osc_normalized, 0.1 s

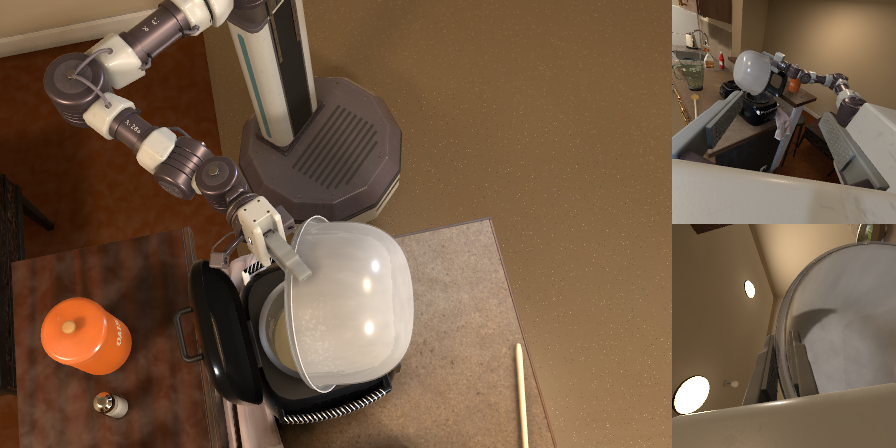R 506 -628 1381, 94 -29 16, 12 -16 -98, 15. L 375 43 1427, -2 -100 -7, -100 2 1, 104. Camera 737 -814 2407, -23 26 -94, 83 56 -5

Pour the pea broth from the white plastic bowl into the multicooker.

[0.000, 0.000, 0.000, 0.000, 0.000, 0.000, 1.00, 0.000, 0.000, 0.000, 0.000, 0.000, 0.000, -1.00]
